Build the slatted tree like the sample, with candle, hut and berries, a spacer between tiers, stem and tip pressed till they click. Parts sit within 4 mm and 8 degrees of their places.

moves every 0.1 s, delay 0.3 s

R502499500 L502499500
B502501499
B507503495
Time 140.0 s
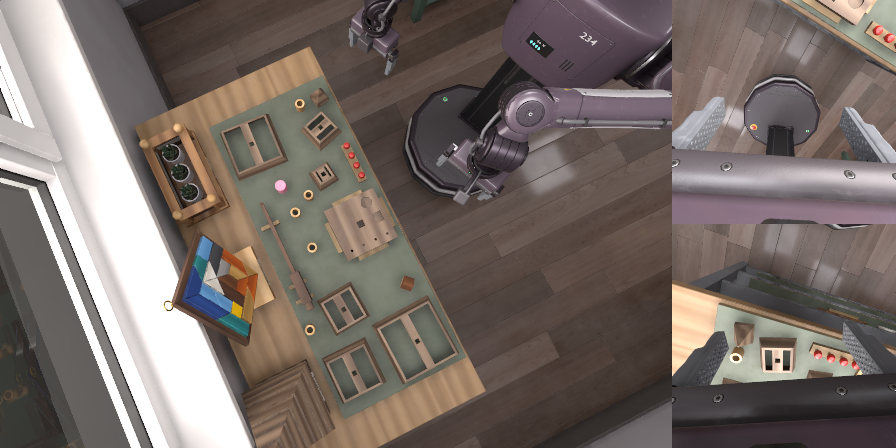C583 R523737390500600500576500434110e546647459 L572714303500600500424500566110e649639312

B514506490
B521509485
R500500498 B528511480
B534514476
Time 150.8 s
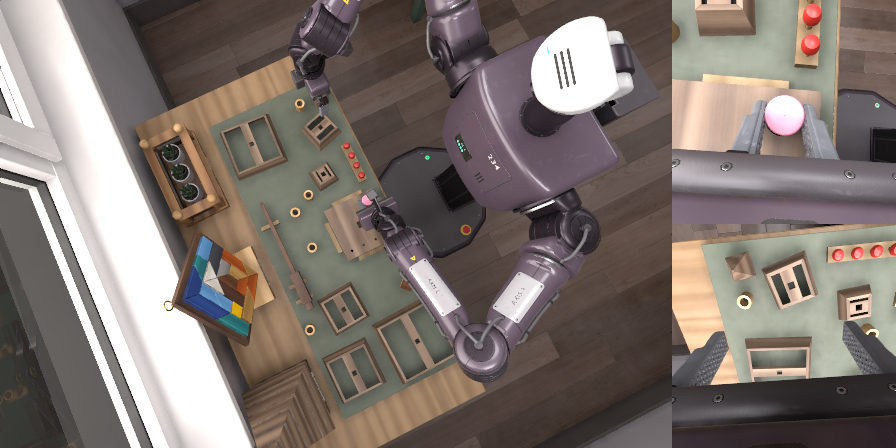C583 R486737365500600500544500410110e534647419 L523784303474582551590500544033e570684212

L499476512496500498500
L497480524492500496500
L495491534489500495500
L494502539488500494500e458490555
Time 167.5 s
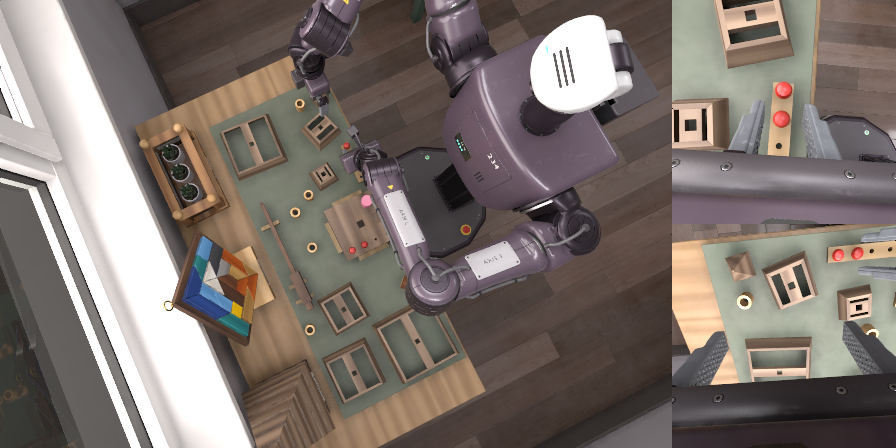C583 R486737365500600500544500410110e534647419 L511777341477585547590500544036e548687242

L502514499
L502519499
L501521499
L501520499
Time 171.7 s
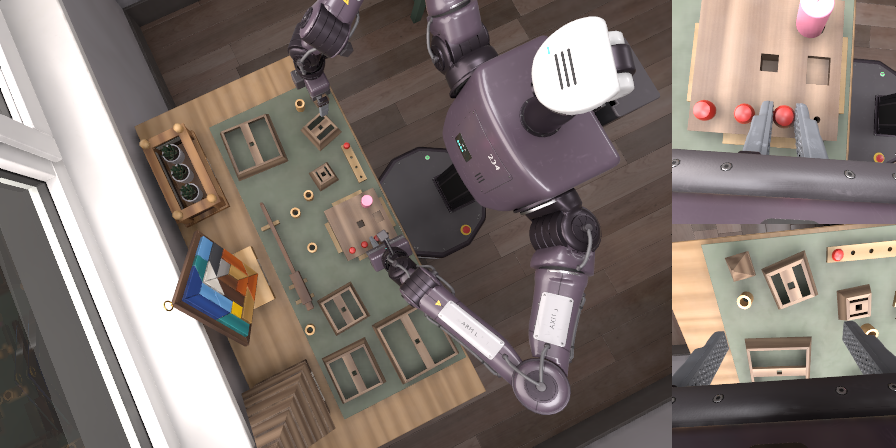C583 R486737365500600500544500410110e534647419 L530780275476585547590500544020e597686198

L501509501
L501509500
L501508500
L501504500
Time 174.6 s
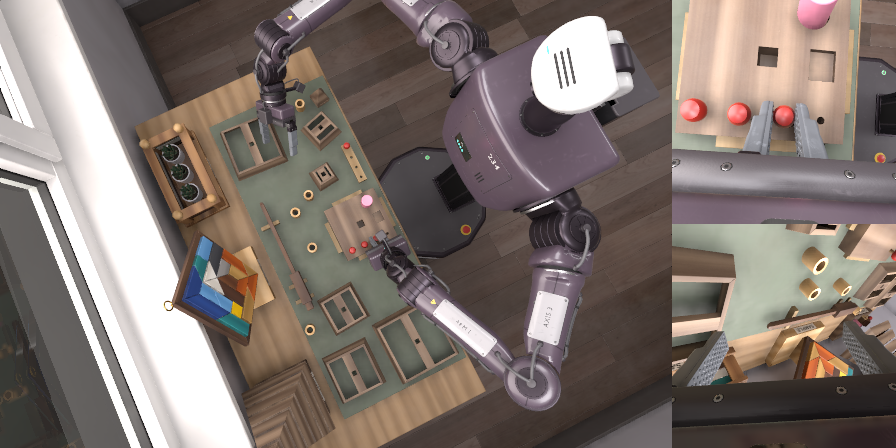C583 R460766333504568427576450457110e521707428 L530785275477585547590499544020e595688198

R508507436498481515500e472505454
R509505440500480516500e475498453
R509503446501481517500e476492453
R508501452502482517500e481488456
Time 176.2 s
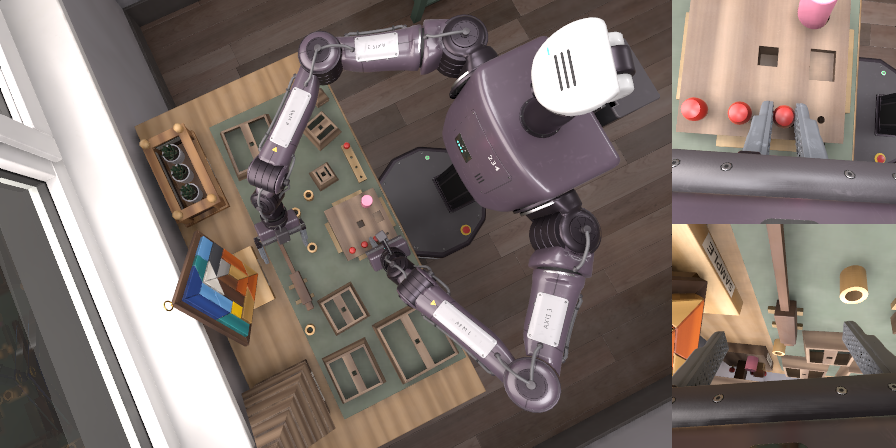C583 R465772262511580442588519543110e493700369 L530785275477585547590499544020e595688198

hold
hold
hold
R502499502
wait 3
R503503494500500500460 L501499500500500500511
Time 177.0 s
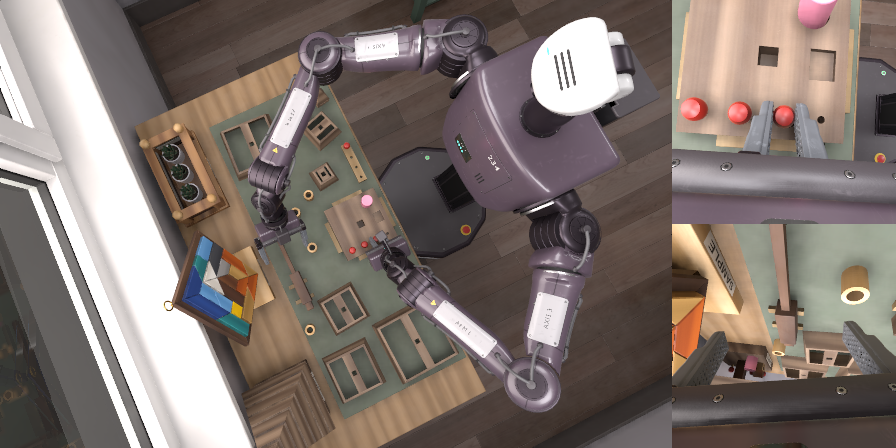C583 R465772262510580441588520543110e493700369 L530785275477585547590499544020e595688198

R504508486500500500460
R505512479500500500460
R505513477
R505511480
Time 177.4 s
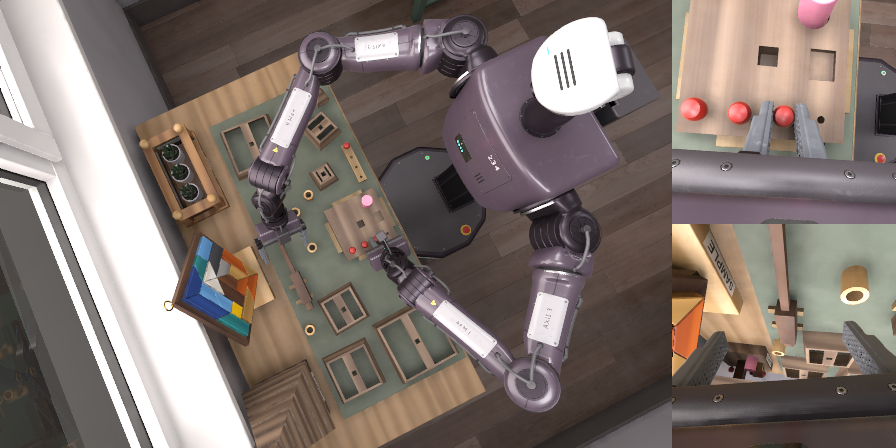C583 R465772262510580441588520543110e493701368 L530785275477585547590499544020e595688198

R503507486500500500460 L501497501
R502503494500500500460 L501488501
R502501499499500500460 L502477499
L505468495
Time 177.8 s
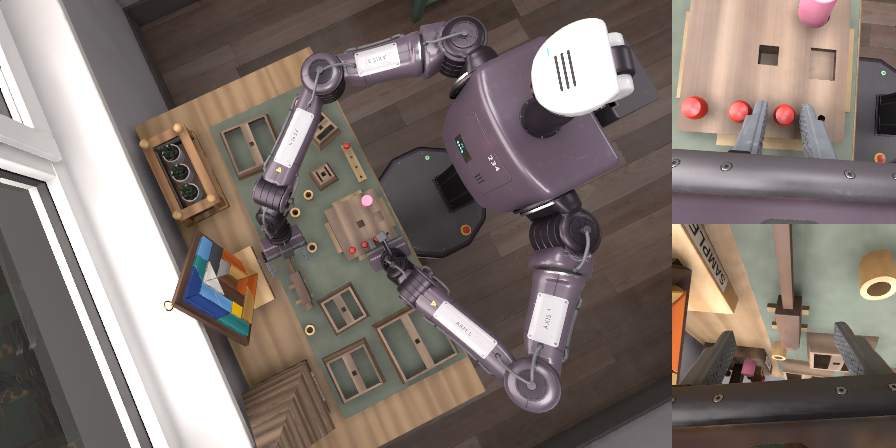C583 R467778252511580442588520543086e495704358 L530785274477585547590499544031e595688198

L508463490e522483497
R501498501 L510460485
L512462481
L515471475
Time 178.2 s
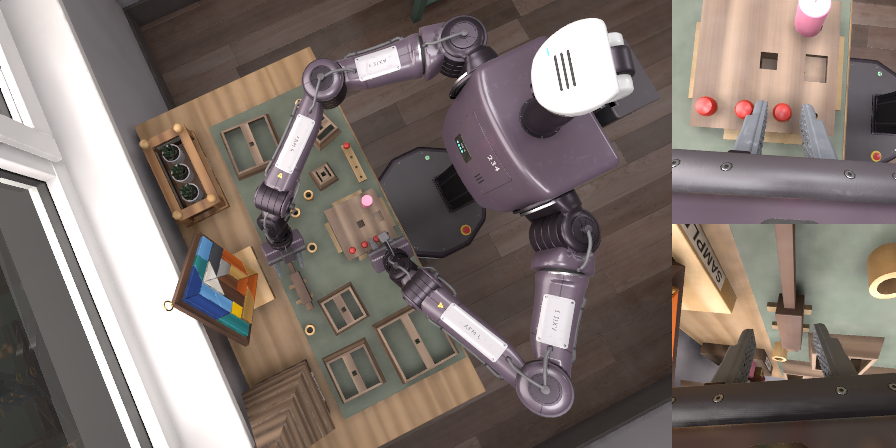C583 R467779250511580441588520543047e495705356 L531776273477585547590500544031e600685197

L518481471
L517492474
L513501481
L507503490
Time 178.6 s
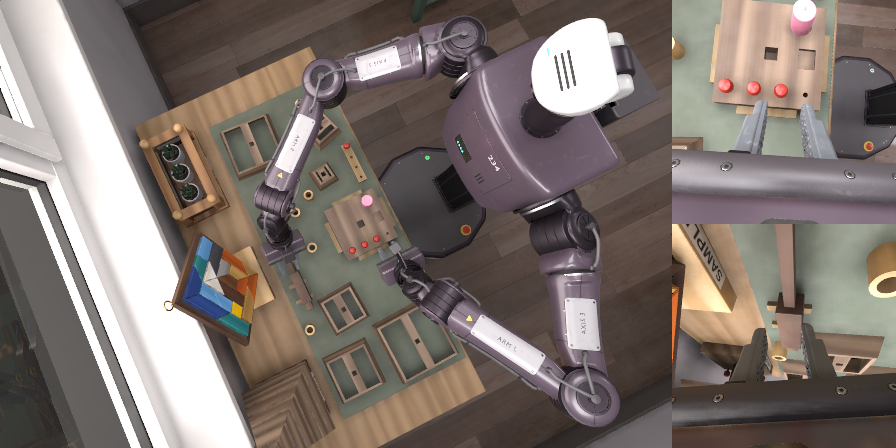C583 R468779250511580441588520543031e495705356 L536761264477585547590500545031e616680196

hold
hold
hold
hold
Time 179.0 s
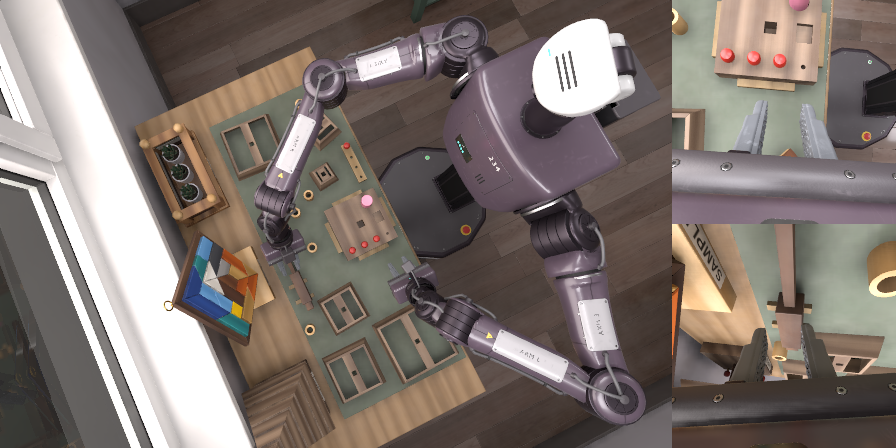C583 R468779250511580441588520543031e495705356 L542759255477585548590500544031e627684196

hold
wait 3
R500507502
R500515502
R500520502
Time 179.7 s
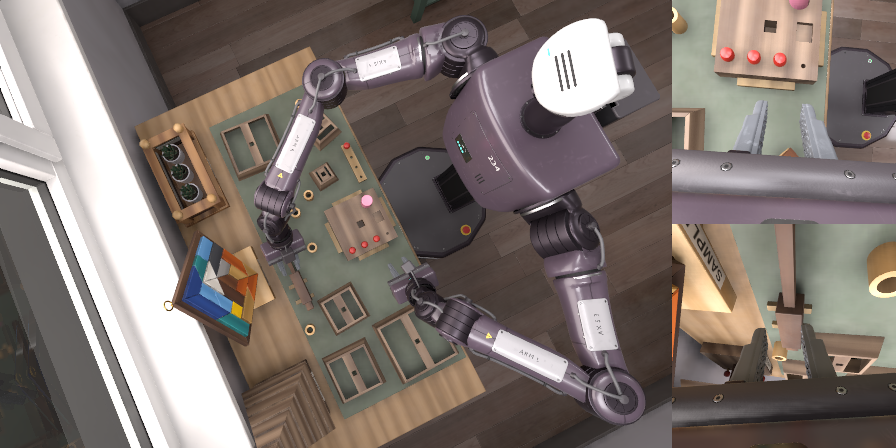C583 R468779250511580441588520543031e495705356 L542760255477585547590499544031e626683196

R500521502
R501520502
R500514502
R501507502
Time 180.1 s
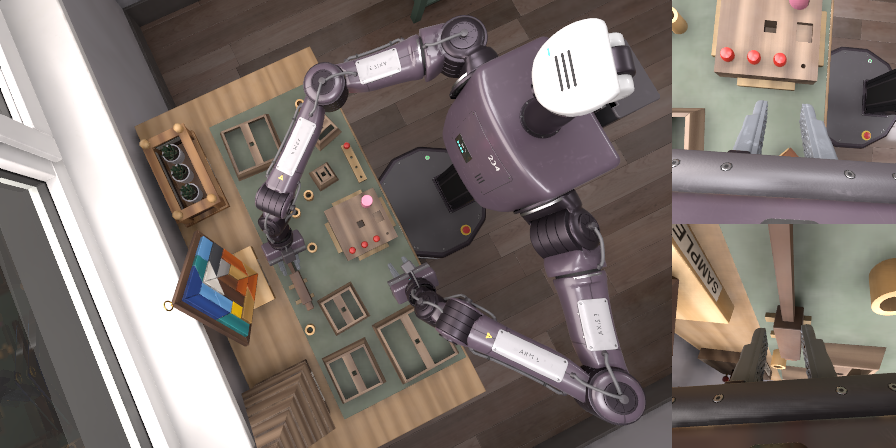C583 R467783250511580441588520543031e496707354 L542760255477585547590499544031e626683196

R501502501
hold
R500499502500500500468
hold
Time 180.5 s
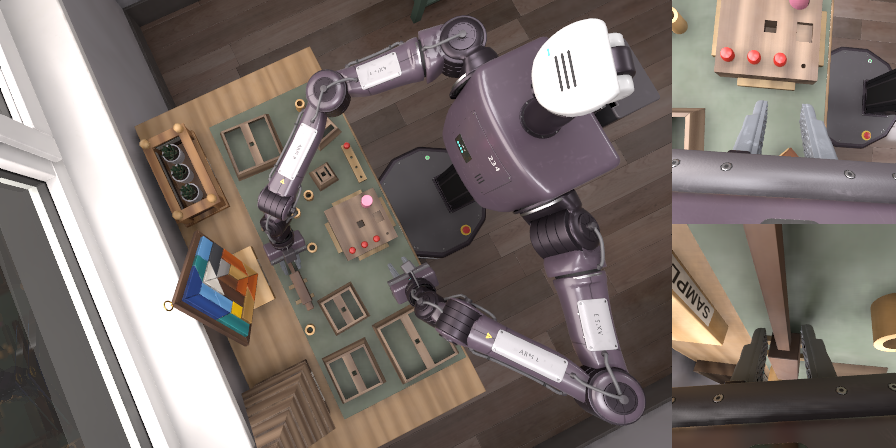C583 R467792250511580441588520543031e497711353 L542760255477585547590499544031e626683196

hold
R501499501
hold
hold
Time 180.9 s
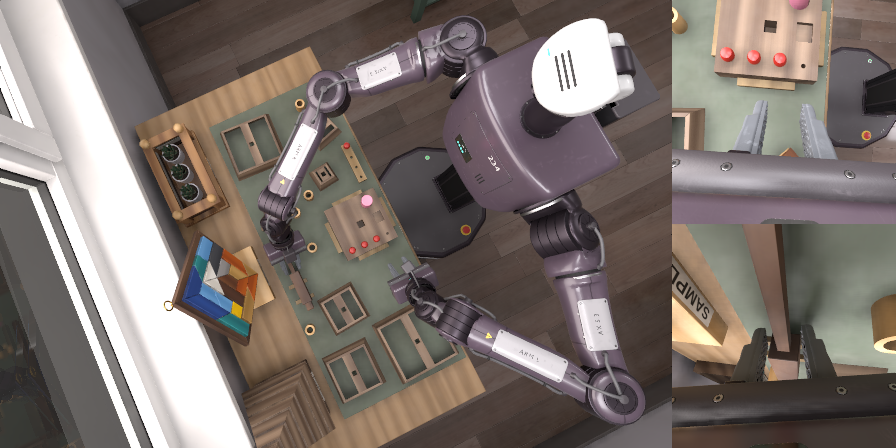C583 R467792250511580441588519543031e497711353 L542760255477585547590499544031e626683196

hold
hold
hold
hold
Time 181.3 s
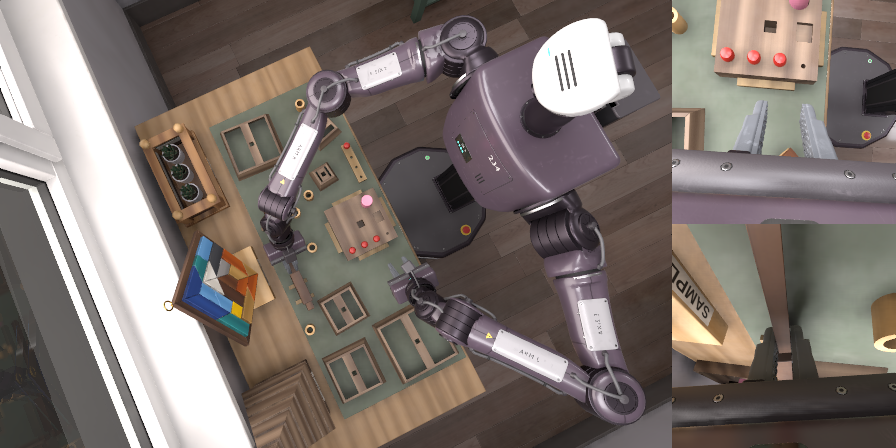C583 R467791250511580441588519543011e497711353 L542759255477585547590499544031e626683196

R501498502e500495496 L500498502e497495501
R501493502e500490496 L500493502e497490500
R500485501e501486495 L501486501e498485500
R501478501e501481495 L501479501e498479500
R502474501e501477497 L501474502e498476500
R501471502e500476498 L501472502e498476500
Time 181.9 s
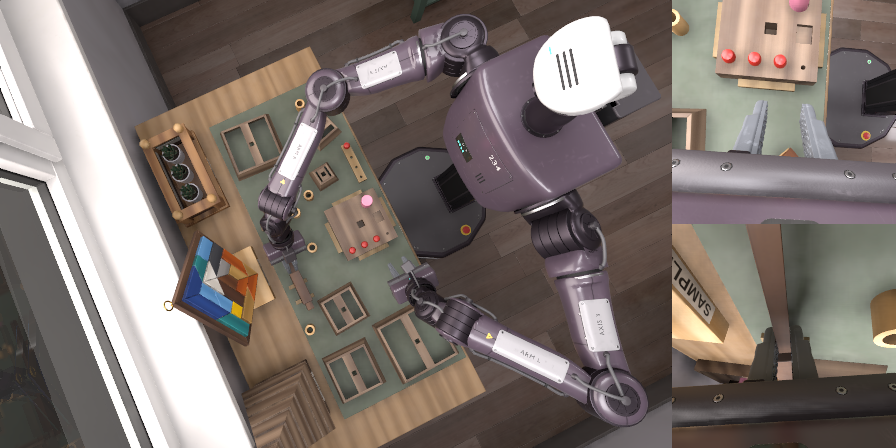C583 R467790250511580441588519543011e497709353 L541757255477585547590499544031e626682196

R501474502e500477497 L501474501e498477500
R501476501e501478496 L500477501e497477500
R501478501e501480495 L500479501e497477500
R501478501e501480496 L501478501e497478500
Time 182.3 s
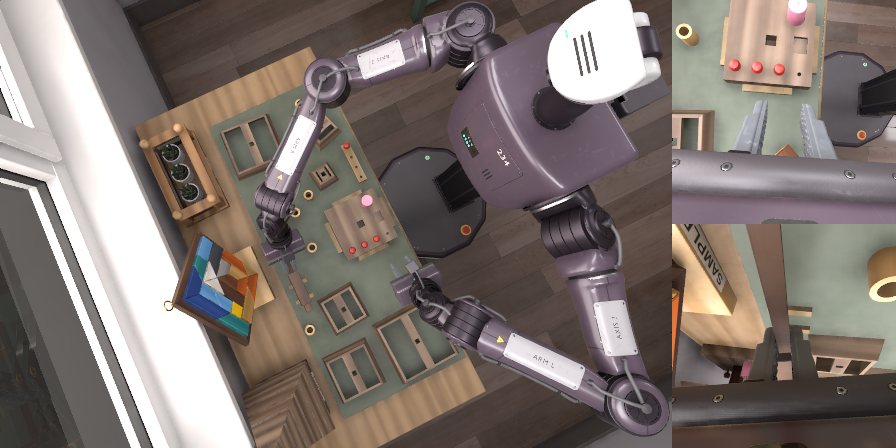C583 R467780250511580441588520543011e497699353 L542748255477585547590500544031e627672196

R501478502e501480496 L501478501e498478500
R501477502e501479496 L501478502e497477500
R501477502e501479496 L501478502e497477500
R501480501e501480495 L501480502e496478500
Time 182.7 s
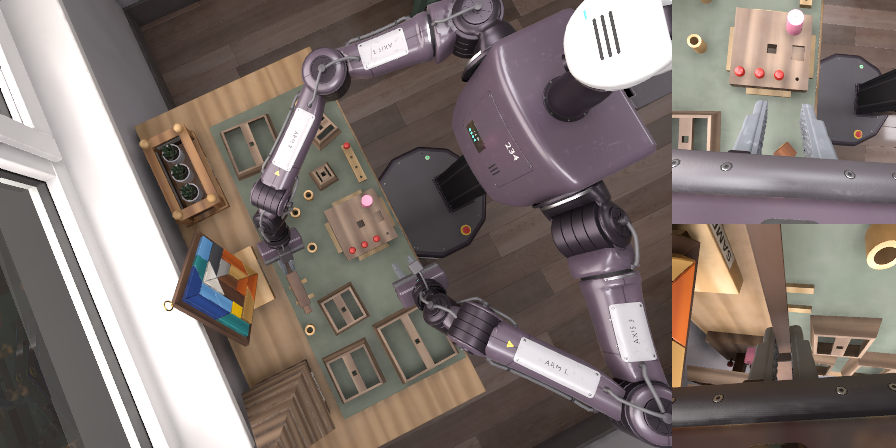C583 R467769250511580441588519543011e496689353 L542736255477585547590499544031e627663196

R501484501e502483494 L501485501e496480500
R501490502e502490494 L500491501e496486500
R501497502
hold
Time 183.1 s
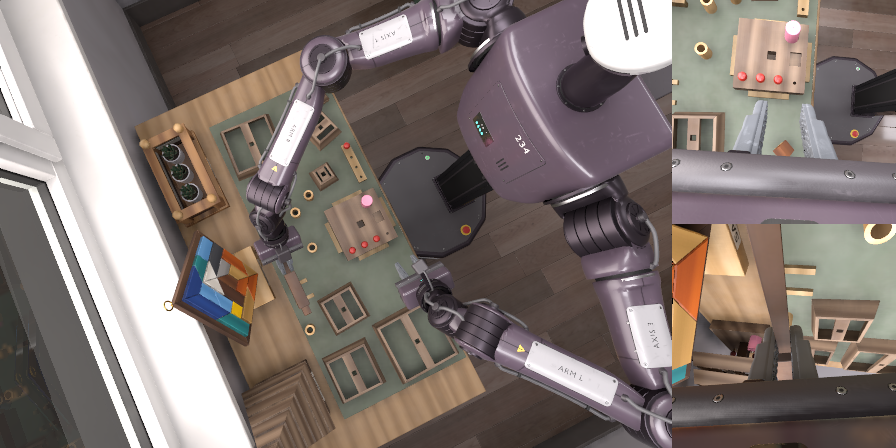C583 R467760250511580441588520543011e496680353 L542728255477585547590499544031e627653196

hold
hold
hold
R503497503499497503500 L503509499500504500519
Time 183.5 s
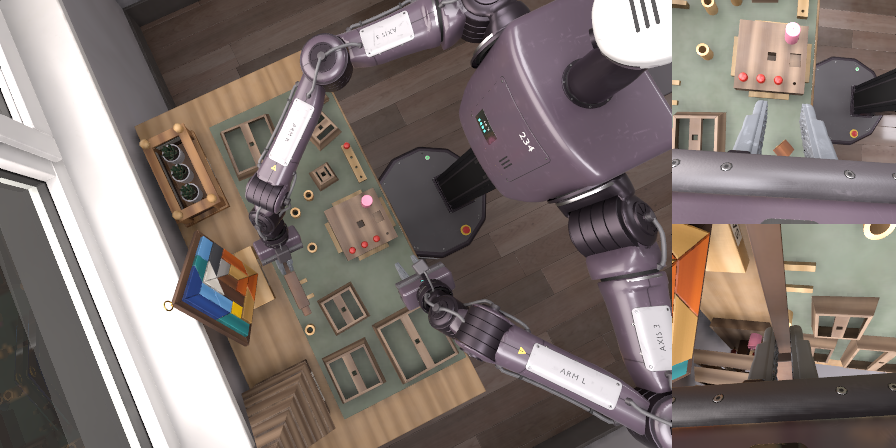C583 R467759250511580441588519543011e497677353 L541727255477585547590499544031e626650196

R506496505498493506500 L506520496501509500500e491508499
R508495507496490509500 L508528494501513500500
R510495507495488511500 L509533493501515501500
R511495508495487512500 L510536493501516501500e482509498
